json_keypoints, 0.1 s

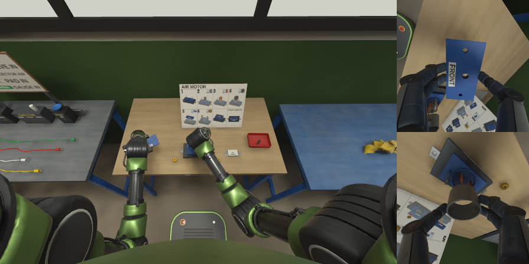R 534 8 134, 24 24 -94, -71 70 -1, 52, tips 0 -34 145, 12 35 146, -12 35 146. L 498 282 172, 32 5 -95, 85 42 31, 53, tips 0 35 145, 12 -35 146, -12 -35 146. Base. Head 0 58. Camera 102 2 927, 53 0 -85, 0 -100 0
{"right": {"points": [504.7, -20.6, 247.0, 559.4, -17.7, 134.4, 508.5, 32.9, 133.9], "thumb": [0.0, -34.1, 144.8], "index": [11.5, 35.0, 146.2], "middle": [-11.5, 34.5, 146.2]}, "left": {"points": [460.2, 276.7, 285.3, 529.6, 297.7, 183.0, 467.4, 266.8, 160.5], "thumb": [0.0, 34.9, 145.1], "index": [11.5, -35.2, 146.2], "middle": [-11.5, -35.4, 146.4]}, "base": [0.0, 0.0, 0.000], "head": [-0.001, 1.014]}

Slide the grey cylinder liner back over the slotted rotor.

{"right": {"points": [503.1, -19.5, 228.3, 552.2, -10.7, 115.5, 511.8, 29.2, 115.3], "thumb": [0.0, -19.2, 141.9], "index": [11.5, 22.0, 144.2], "middle": [-11.5, 22.5, 144.1]}, "left": {"points": [460.0, 276.5, 285.9, 523.4, 294.4, 181.4, 473.5, 269.6, 163.3], "thumb": [0.0, 14.7, 140.1], "index": [11.5, -15.4, 141.3], "middle": [-11.5, -17.3, 143.0]}, "base": [0.1, 0.1, 0.000]}
